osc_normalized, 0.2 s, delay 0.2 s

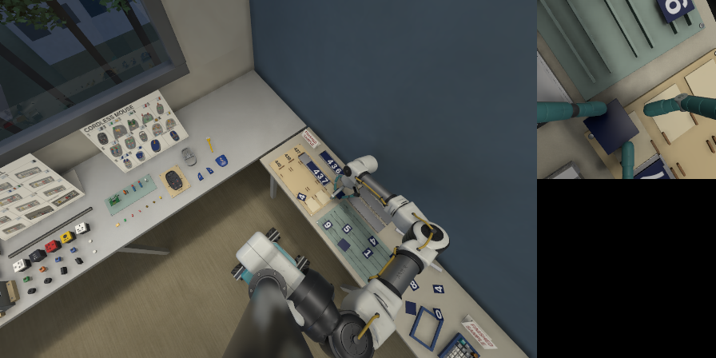R 516 5 17, -25 0 -97, -32 94 9, 50, tips 0 -33 180, 25 14 179, -27 17 179. Base. Camera 22 33 1145, 26 25 -93, 69 -72 0

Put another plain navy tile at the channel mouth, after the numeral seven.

[0.000, 0.003, 0.002, 0.000, 0.000, 0.000, 0.47, 0.000, 0.000, 0.000, 0.000, 0.000, 0.000, 0.000, 0.000, 0.000, 0.000, 0.000, 0.000]
